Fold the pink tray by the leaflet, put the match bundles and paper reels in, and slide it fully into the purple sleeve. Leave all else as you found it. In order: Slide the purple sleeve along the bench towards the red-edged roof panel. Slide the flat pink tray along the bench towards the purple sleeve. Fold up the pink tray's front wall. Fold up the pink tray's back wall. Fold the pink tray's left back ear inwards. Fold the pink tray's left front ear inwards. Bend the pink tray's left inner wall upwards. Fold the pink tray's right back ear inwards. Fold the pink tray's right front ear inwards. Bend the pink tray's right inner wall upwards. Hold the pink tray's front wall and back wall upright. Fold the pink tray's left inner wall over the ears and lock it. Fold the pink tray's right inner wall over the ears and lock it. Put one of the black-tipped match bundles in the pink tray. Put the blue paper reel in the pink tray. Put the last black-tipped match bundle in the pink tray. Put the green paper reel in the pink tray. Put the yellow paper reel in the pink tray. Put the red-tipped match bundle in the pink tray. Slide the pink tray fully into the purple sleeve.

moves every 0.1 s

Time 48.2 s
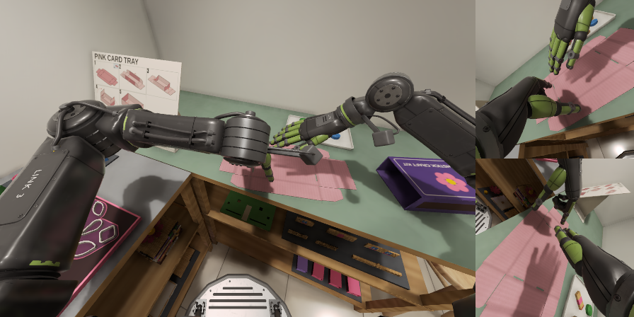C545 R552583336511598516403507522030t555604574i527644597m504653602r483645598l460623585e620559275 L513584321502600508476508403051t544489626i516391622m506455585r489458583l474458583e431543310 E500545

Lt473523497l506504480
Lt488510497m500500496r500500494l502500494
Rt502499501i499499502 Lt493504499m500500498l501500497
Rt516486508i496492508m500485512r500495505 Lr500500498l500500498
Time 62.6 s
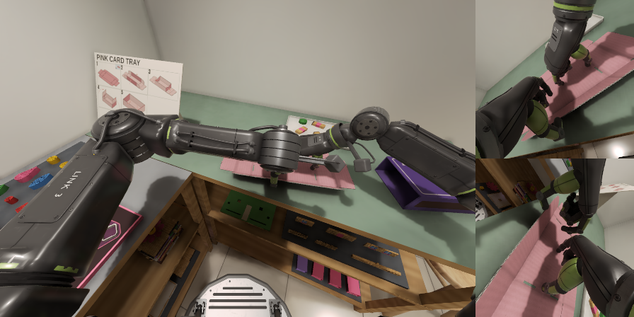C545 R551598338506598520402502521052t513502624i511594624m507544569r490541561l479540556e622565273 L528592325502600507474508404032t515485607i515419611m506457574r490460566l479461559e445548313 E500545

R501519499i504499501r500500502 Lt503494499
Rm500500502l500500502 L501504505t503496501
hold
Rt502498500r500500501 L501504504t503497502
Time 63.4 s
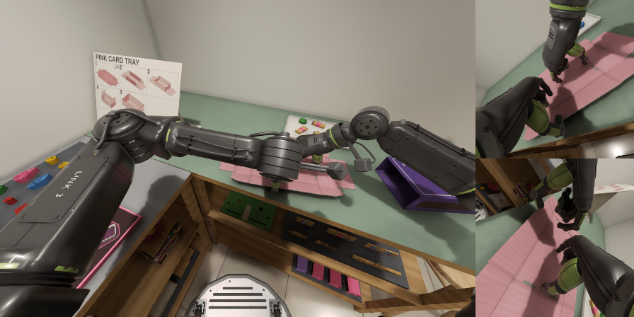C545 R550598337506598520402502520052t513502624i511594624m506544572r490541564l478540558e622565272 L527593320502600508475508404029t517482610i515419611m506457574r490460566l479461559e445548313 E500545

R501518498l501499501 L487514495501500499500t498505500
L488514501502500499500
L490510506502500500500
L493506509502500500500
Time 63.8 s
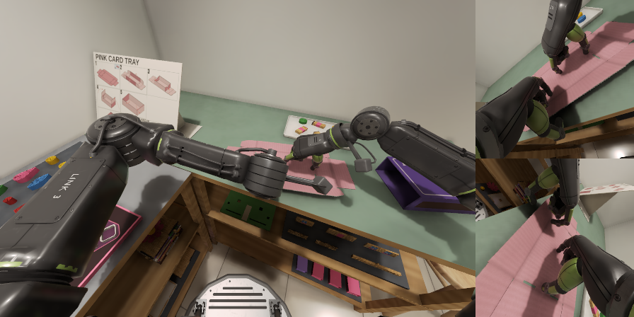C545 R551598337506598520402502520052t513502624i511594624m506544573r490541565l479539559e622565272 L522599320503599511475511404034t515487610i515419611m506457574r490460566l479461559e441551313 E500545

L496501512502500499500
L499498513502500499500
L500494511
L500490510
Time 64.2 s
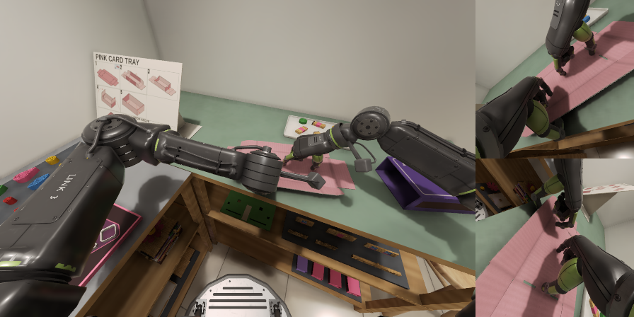C545 R551598337506598520402502521052t513502624i511594624m506544573r490541565l479539559e622565272 L522598324504599513475514404035t515488610i515419611m506457574r490460566l479461559e439551312 E500545

L501487512
L502487515t500499500
L503489518
L503491520t499499500
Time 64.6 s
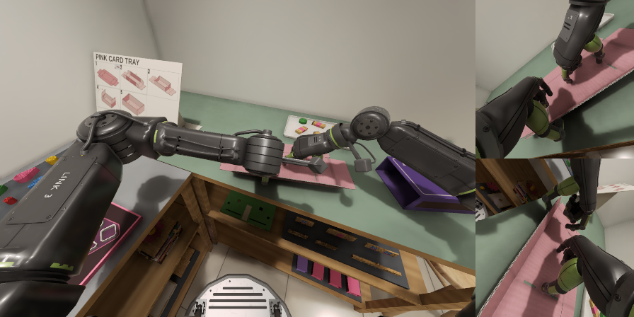C545 R551598337506598520402502521052t513502624i511594624m506544573r490541565l479539559e622565272 L523593329504599514475514404035t516488610i515419611m506457574r490460566l479461559e439548312 E500545

L503496522e500496500
L503501522t499498500e502498500
L503505519
L502507516
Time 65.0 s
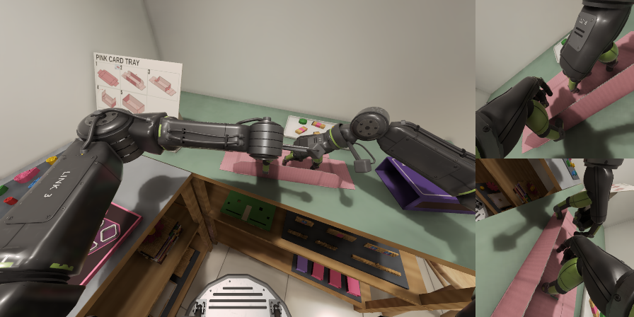C545 R551598337506598520402502521052t513502624i511594624m506544573r490541565l479539559e622565272 L525592338504599513475514404035t515488610i515419611m506457574r490460566l479461559e439548312 E500545

L501508514
L501509512
L500507509
L500506506
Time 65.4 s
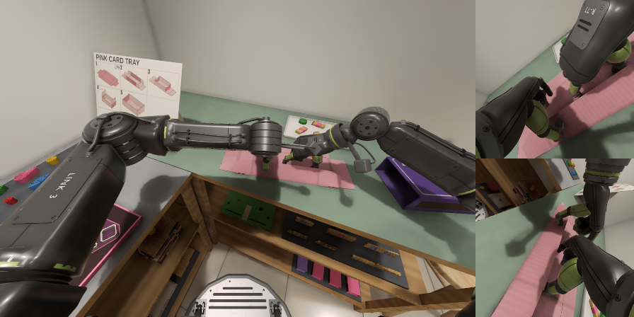C545 R551598337506598520402502521052t513502624i511594624m506544573r490541565l479539559e622565272 L525595342504599513475514404035t515488610i515419611m506457574r490460566l479461559e440550313 E500545

Lt500497500
R500518499 L499506505
hold
R500519499 Lt501496500
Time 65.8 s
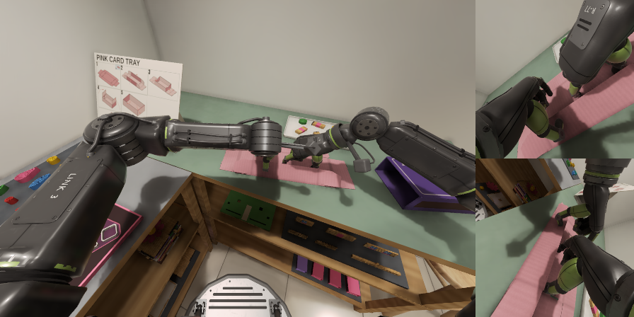C545 R551599337506598520402502521052t513502624i511594624m506544573r490541565l479539559e622565273 L526595343504599513475513404036t514489610i515419611m506457574r490460566l479461559e440550313 E500545

hold
hold
L499501503t501495499
L498496500
L498490497
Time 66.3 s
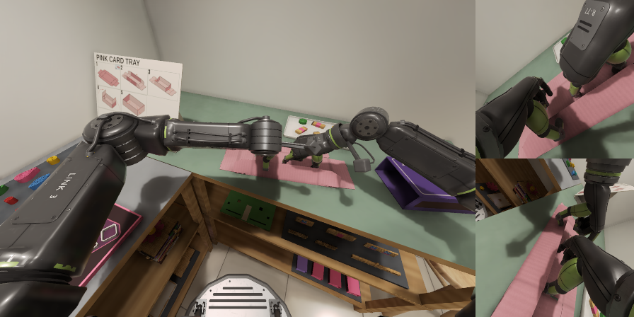C545 R550598337506598520402502521052t513502624i511594624m506544573r490541565l479539559e622565273 L525594342504599513475514404034t515487610i515419611m506457574r490460566l479461559e440550313 E500545

R501519498 L498486494
L499480496t500498500
R501518498 L500478503t500500501e502486499
L503488515497503501500t500499500i501503499m500500499r500500499e501490499
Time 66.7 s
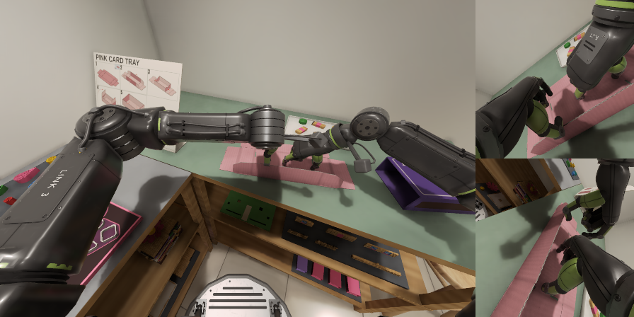C545 R550598337506598520402502521052t513502624i511594624m506544573r490541565l479539559e622565272 L525588340504599514475514404031t515484609i515419611m506457574r490460566l479461559e440545312 E500545

L506499528494507502500t500497500i501506499m500500497r500500497l500500497
L508506539492509503500t501499497i501503497m500500501r500499500l500500501
L511508545492510503500t500498499i500503499m500500501r500499500l501500500
L513515544492511503500t500500497i500501498r500500502l500500502
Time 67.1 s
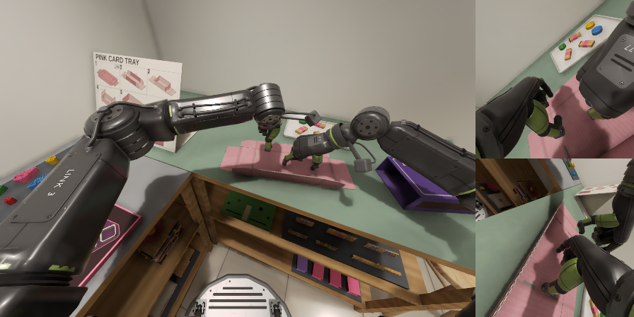C545 R550598337506598520402502521052t513502624i511594624m506544573r490541565l479539559e622565272 L529587355500600502463502407027t516483608i516424609m506457574r490459565l479461559e445546312 E500545

L513520539492511503500t500498498i500502498r499500500l501500500
L510522528493509502500t501494497i501505497m500500497r500500498l500500498
L507521517496506501500t500499500i500501500m500500501r500500501l500501500
L504519508i500499501m500500501r500500501l500500501
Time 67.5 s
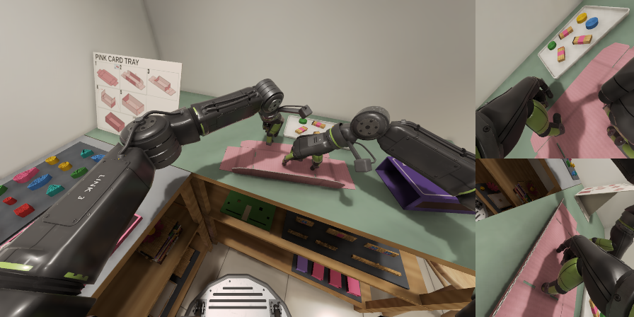C545 R550598337506598520402502521052t513502624i511594624m506544573r490541565l479539559e622565272 L534596367496600492451491413021t516479606i517428606m506457573r490460565l479461558e457552311 E500545

L502515504t500502501
L499510502500500500500
hold
hold
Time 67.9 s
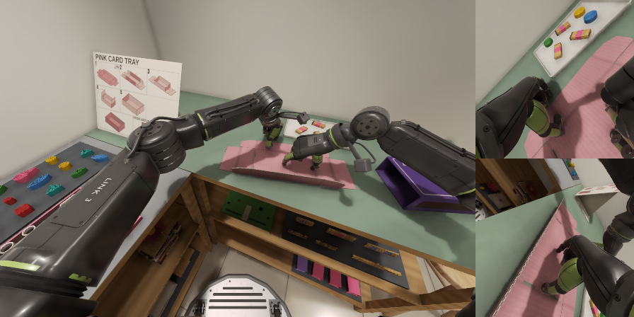C545 R550598337506598520402502521052t513502624i511594624m506544573r490541565l479539559e622565272 L534600368496600492451491413024t516481607i517426608m506457574r490460566l479461560e458554311 E500545

L500500501
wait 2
L499501501
L499502501
L499503501
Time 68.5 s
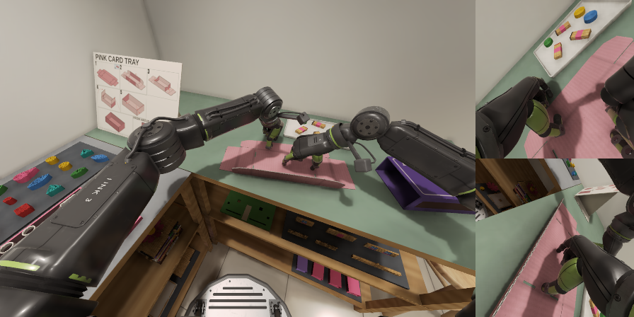C545 R550598337506598520402502521052t513502624i511594624m506544573r490541565l479539559e622565272 L534600368496600492451491413024t516481607i517426608m506457574r490460566l479461560e458555311 E500545

L500504501
L500504501
L499504500
L499504500
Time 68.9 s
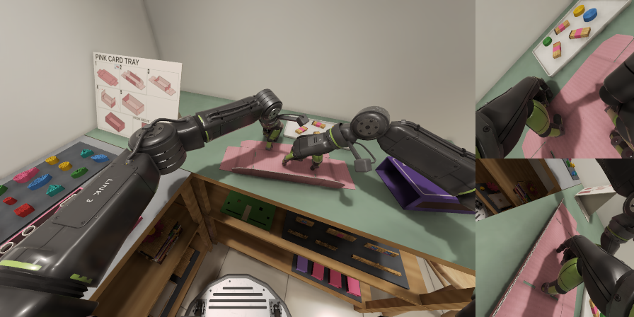C545 R550598337506598520402502521052t513502624i511594624m506544573r490541565l479539559e622565272 L534602368496600492451491413024t516481607i517426608m506457574r490460566l479461560e458555311 E500545

L499504501
L499500501
hold
hold
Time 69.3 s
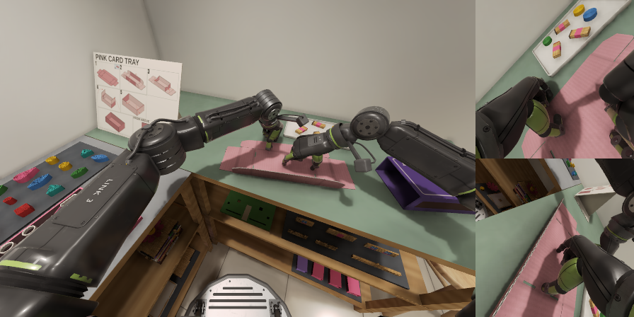C545 R550598337506598520402502521052t513502624i511594624m506544573r490541565l479539559e622565272 L534602368496600492451491413024t516481607i517426607m506457574r490460566l479461560e458556311 E500545

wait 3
L499501498
L498501495
L497501494
L498501495
